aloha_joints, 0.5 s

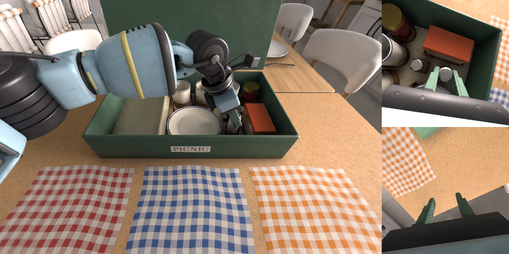R joints 140 73 -77 102 -80 113 -43, 466 -441 186, 1 0 -100, 96 -27 1, 50. L joints 130 5 -89 76 -80 65 -15, 561 -125 72, 3 -46 -89, -100 -9 1, 30. Torso joints 242. Base. Head 0 48. Camera 242 0 389, 67 0 -74, 0 -100 0
[2.264, 0.091, -1.554, 1.329, -1.393, 1.138, -0.264, 0.27, 2.451, 1.278, -1.349, 1.785, -1.400, 1.978, -0.750, 0.45, 0.242, 0.000, 0.000, 0.000, -0.001, 0.839]

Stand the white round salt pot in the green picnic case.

[2.253, 0.091, -1.560, 1.331, -1.403, 1.128, -0.264, 0.00, 2.451, 1.278, -1.349, 1.785, -1.400, 1.978, -0.750, 0.45, 0.242, 0.000, 0.000, 0.000, -0.001, 0.839]
